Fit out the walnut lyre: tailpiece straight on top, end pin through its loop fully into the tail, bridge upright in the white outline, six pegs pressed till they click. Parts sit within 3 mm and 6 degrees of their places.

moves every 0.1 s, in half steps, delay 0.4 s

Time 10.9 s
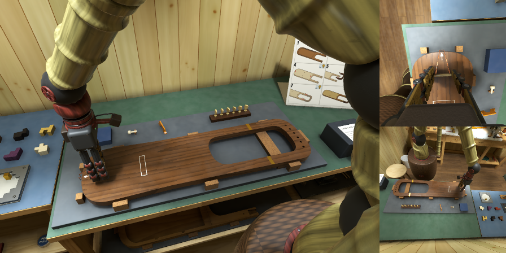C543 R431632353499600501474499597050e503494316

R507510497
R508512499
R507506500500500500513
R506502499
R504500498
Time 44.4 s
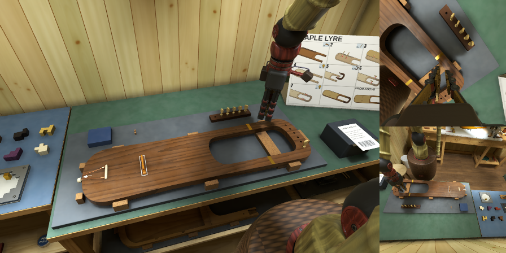C543 R559623406501600500546499589013e562480333

R441498542502538501500
R441500542502538501500
R444502542502536501500
R450512536502532501500
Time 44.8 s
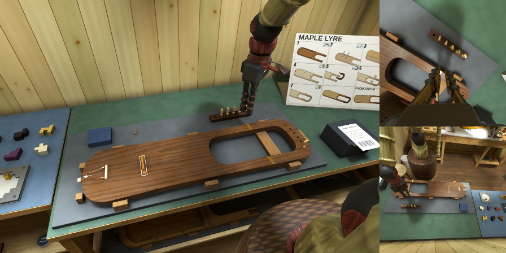C543 R546623415500600500569500573013e557484339

R459522530502526501500
R477528516500516503500
R492526504
R501518498502502501500
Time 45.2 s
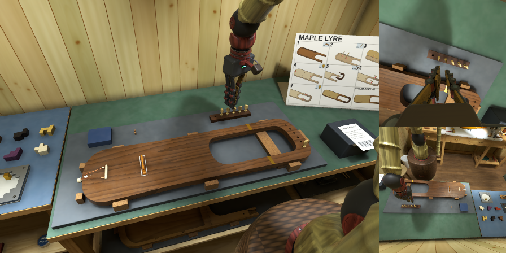C543 R531624425500600501587499549013e551489346

R504510498
R502506497
hold
R503500500
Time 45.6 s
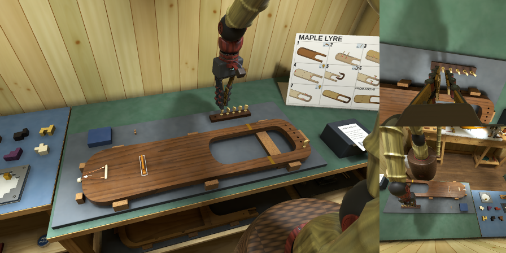C543 R528630428500600500590500543013e549493350

R503498500
hold
hold
hold
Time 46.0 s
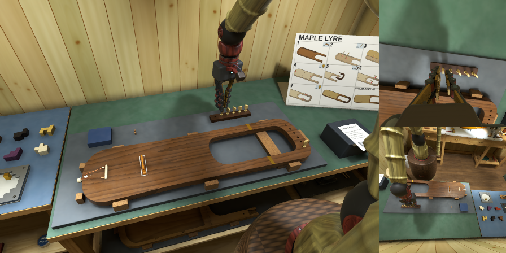C543 R528632428500600501591500543013e548493351

hold
R504496498
hold
hold
R503496500
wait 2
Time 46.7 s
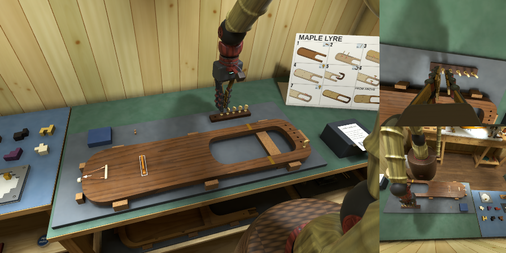C543 R528632428500600501590500543013e549493351

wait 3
R502508497
R501518496497498500500
R500522497
R502518501500500500500
R504510498
hold
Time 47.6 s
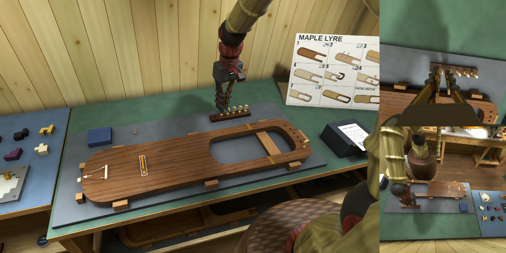C543 R528634427500600500590500543013e548494352

hold
R502496497500500500487
R501498498
hold
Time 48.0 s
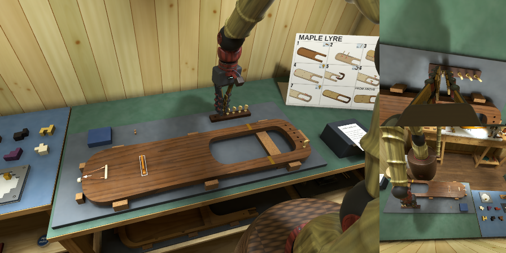C543 R528637428500600500590500543013e548496353

hold
hold
hold
hold
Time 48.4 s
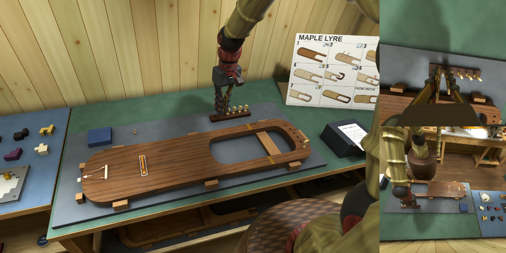C543 R528637428500600500590500543013e548496353

hold
hold
hold
hold
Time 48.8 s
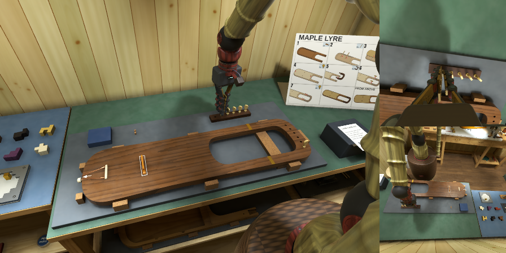C543 R528637428500600500590500543004e548496353

hold
R502482497
R505462496500498500500
R513440492502492501500
R525430486500486500500
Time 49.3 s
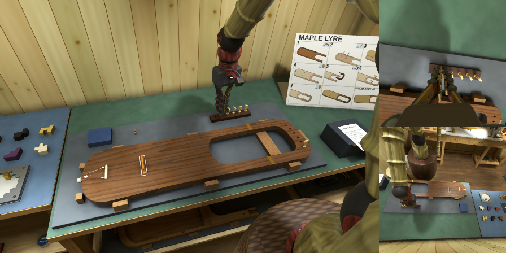C543 R528637428500600500590500543004e548496353

R541442473500476500500
R556466466500468500500
R563486461499464502500
R563494461498462499500
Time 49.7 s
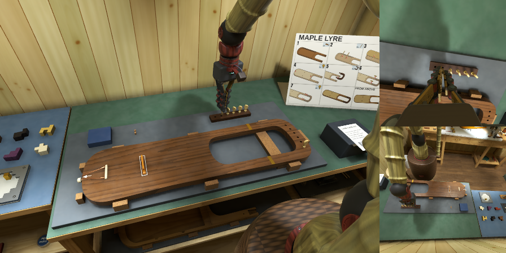C543 R530628427500600501588500547004e550490347

R563498459498462499500
R561498457498462499500
R563496459500462500500
R563496459501462498500
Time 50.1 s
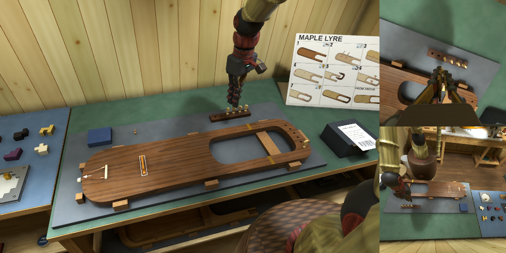C543 R541622420499600501575500566004e557485340

R563498459501462498500
R562498460500462500500
R562498460500462500500
R563498459498462499500
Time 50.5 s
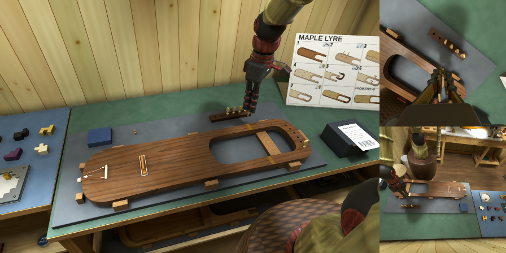C543 R554622412499600500554500584004e562481334

R563496459500462497500
R561496457501462498500
R560496459500462500500e520490485
R560498459500462500500e521492488
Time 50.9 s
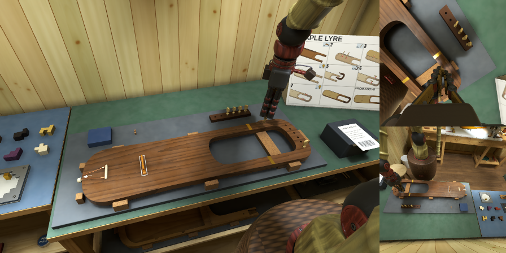C543 R569623402499600501525500597004e568479329

R558498462501464498500
R551502465501468498500
R539500471498474499500
R529502479498482499500
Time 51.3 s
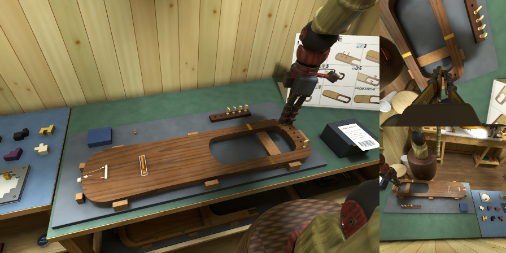C543 R581622395499600501501499600004e572476323

R519506487500488497500
R511508491501492498500
R506506495500494500500
R503506495
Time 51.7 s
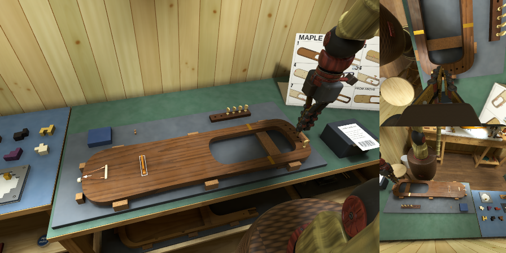C543 R591623388499600501478499598004e575476321

R501504496
R500502497
hold
R500498497
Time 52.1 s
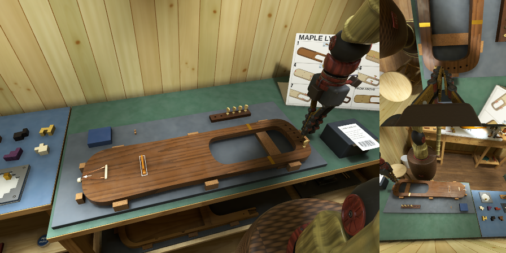C543 R593625387500600501474499596004e576476322

hold
hold
hold
hold
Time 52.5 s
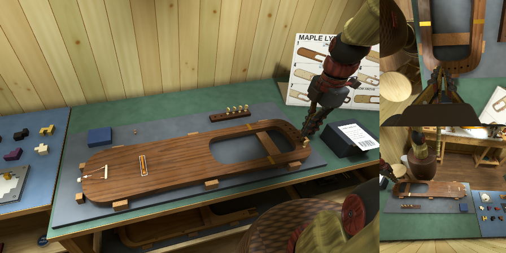C543 R593626387500600501474499597004e576477322

R498498499
R497498498
hold
R500496497
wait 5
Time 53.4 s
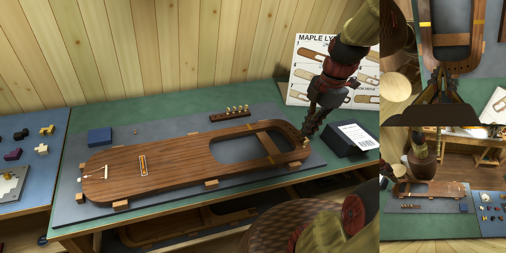C543 R593626387500600501474499597004e576477322

R500502497
R500508497
R500512497
R501514498
R501520498
R500526497
R500530497
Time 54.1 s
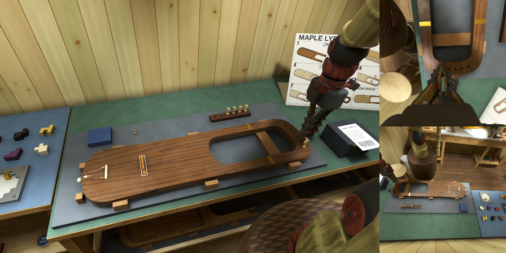C543 R593628387500600501474499597004e577478323

R500526497
R500520497
hold
hold
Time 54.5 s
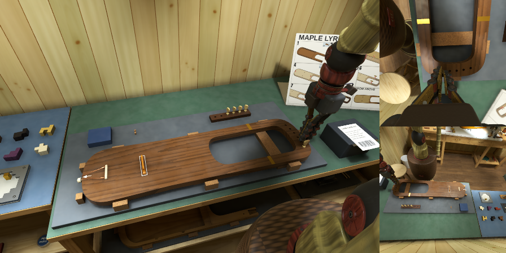C543 R593632387500600501474499597004e578479327

R500510497
R500502497500500500510
R500500497500500500503
R500498497
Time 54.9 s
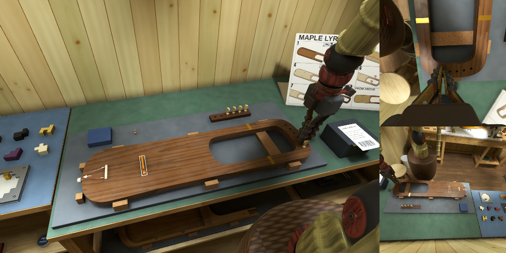C543 R593633387500600501474499597004e578480327

hold
hold
hold
hold
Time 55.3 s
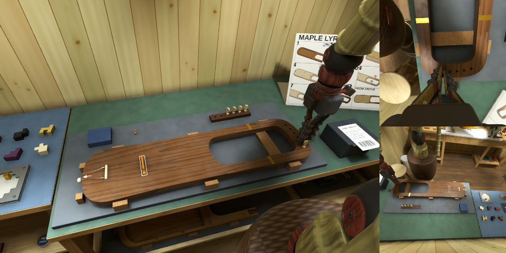C543 R593633387500600501474500597005e577480327

hold
R501482498
R497466500500502500500
R487460508502508501500
R471464517500516500505
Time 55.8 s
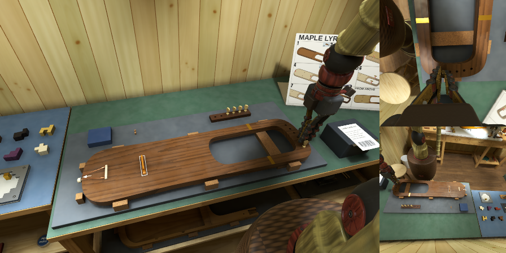C543 R593633387500600501474499597008e577480327

R455474532500526500500
R443486543500534500500
R436496546500538500500
R435498545500538500500
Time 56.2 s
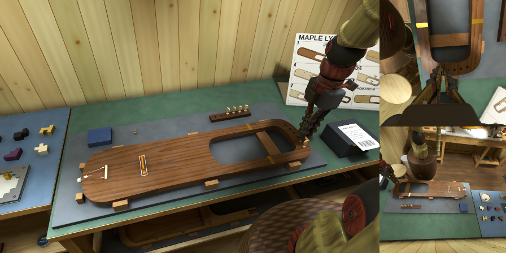C543 R589625390500600501482499598008e575477323

R436496546500538500500
R437496544500538503500
R437498544500538503500
R437498544500538500500
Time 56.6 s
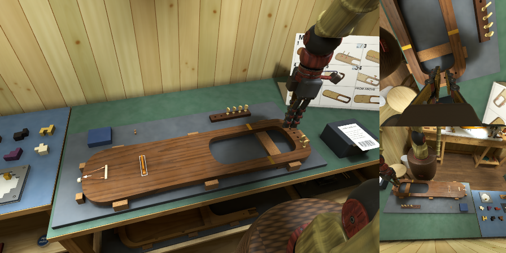C543 R575624400501600501509499600013e570478328

R436498546500538500500
R436498546502538501500
R437498544502538501500
R438496547502538501500
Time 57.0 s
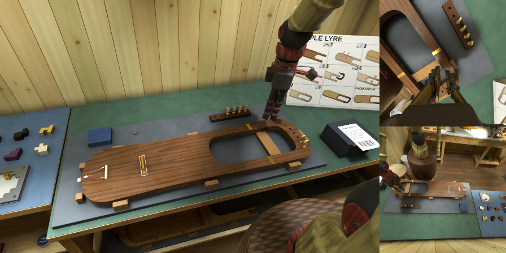C543 R562624410501600500537500593013e565481335

R439498545500538503500
R439500545500538503500
R444506542502534501500
R452512534502528501500
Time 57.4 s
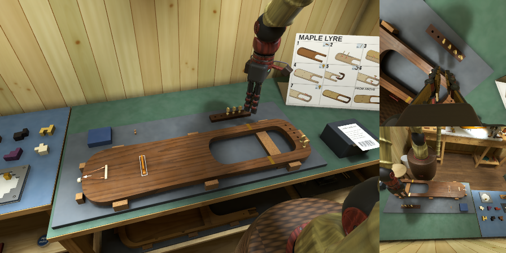C543 R548624420501600500561500579013e559485342

R468520522502520501500
R482522512502512501500
R495518504502506501500
R500512500
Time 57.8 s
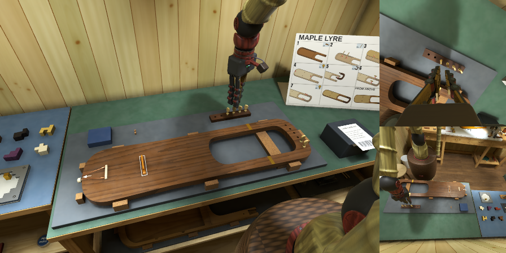C543 R537626428500600500576500565013e553490349

R504506498
R504504498
hold
hold
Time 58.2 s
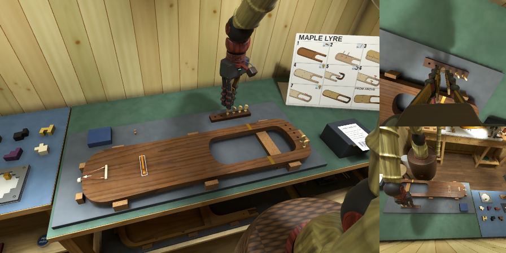C543 R534631430500600500580500560013e551493352

hold
R502496497
hold
hold
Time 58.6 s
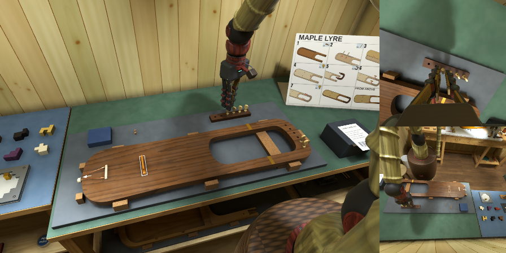C543 R534631430500600501580500560013e551493352

R504496498
hold
hold
hold
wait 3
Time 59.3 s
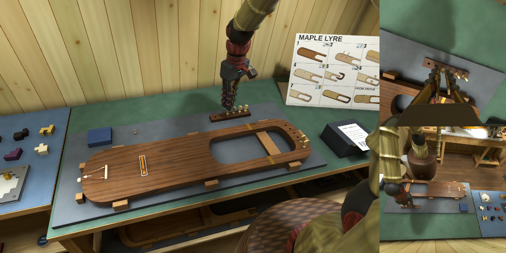C543 R535631429500600501580500560013e551493352

R502508497
R502520497500502500500
R501524498
R500518500
R502508497
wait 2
R501498498500500500487
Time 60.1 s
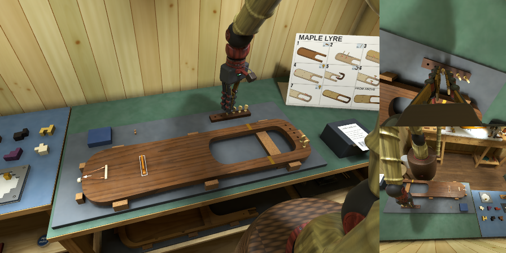C543 R534636429500600500581500559013e551495354

hold
hold
R503496500
hold
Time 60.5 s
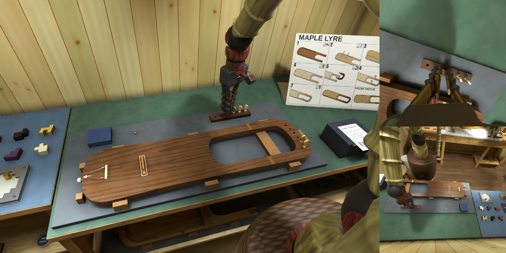C543 R535636429500600500581500559013e551496354

hold
hold
hold
hold
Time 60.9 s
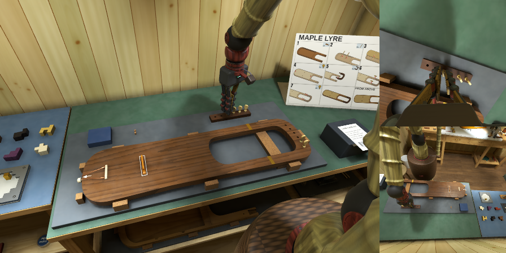C543 R534637429500600500581500559005e551496354

hold
hold
hold
R502480497
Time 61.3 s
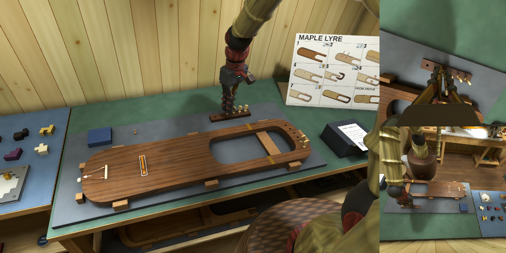C543 R534637429500600500581500559004e551496354

R505460496
R517436490500492503500
R531428480499484502500
R548444470500472500500
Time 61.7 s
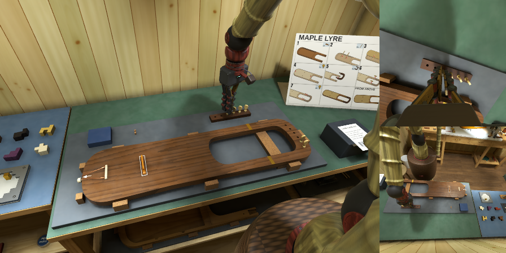C543 R534636429500600500581500559004e551495354

R560472459498464499500
R567490456498460499500
R569496458500460500500
R568498455500460500500
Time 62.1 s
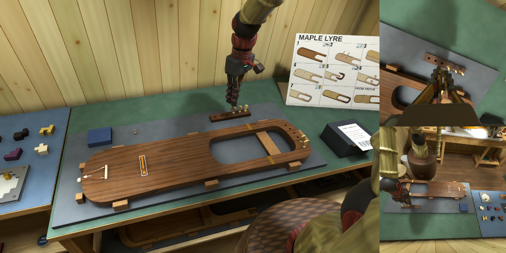C543 R542623424499600501571500571004e555487345

R568498455500460500500
R568496455500460497500
R566498454500460497500
R565496455501460498500
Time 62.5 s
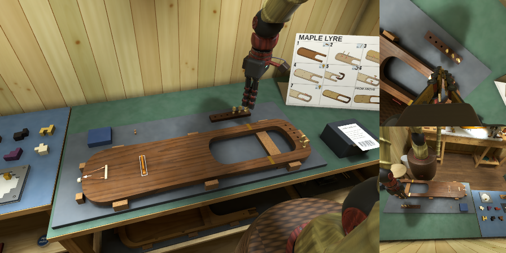C543 R554622417499600501550500586004e562483339

R565498455500460500500
R568496455500460500500
R568498455498460499500
R564498457500462497500
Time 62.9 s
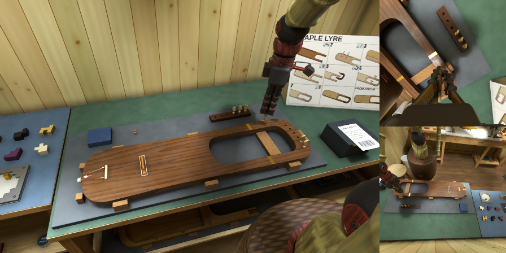C543 R570622406499600501520499598004e567480332

R557498460501464498500
R547500467501470498500
R537502475500478500500
R524506483498484499500
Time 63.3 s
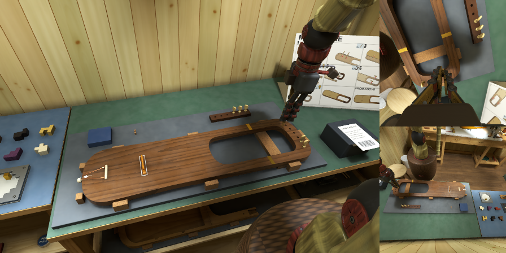C543 R584623398500600501491499600004e573478327

R514508488498490499500
R509508491
R505506493501498498500
R501504496
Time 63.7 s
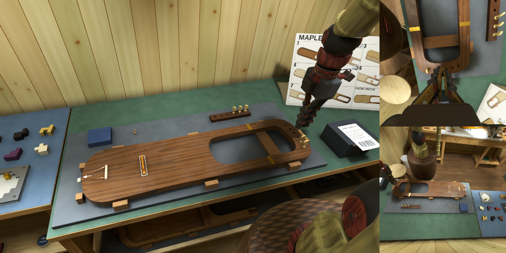C543 R592624393499600501476499597004e576477324

R500502497
hold
hold
hold
